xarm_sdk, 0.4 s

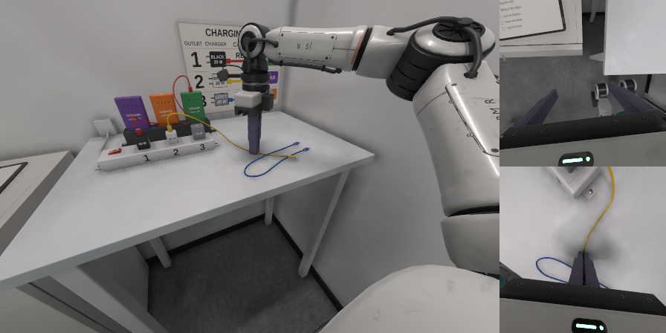R 515 -294 12, 0 0 -100, 52 -86 0, 2. L 400 280 94, 0 0 -100, 0 -100 0, 128. Base. Head -32 34. Camera 145 -47 250, 70 -44 -56, -53 -85 0
right.set_servo_cartesian([514.5, -294.4, 12.1, 180.0, 0.1, 31.2])
right.set_gripper_position(16)
left.set_servo_cartesian([400.3, 280.5, 93.9, 180.0, -0.1, 0.0])
left.set_gripper_position(850)
base.move(0.0, 0.0, 0.0)
head.move(-32.0, 34.0)

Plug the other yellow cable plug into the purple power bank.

right.set_servo_cartesian([521.5, -278.8, 30.8, 180.1, -6.9, 35.4])
right.set_gripper_position(3)
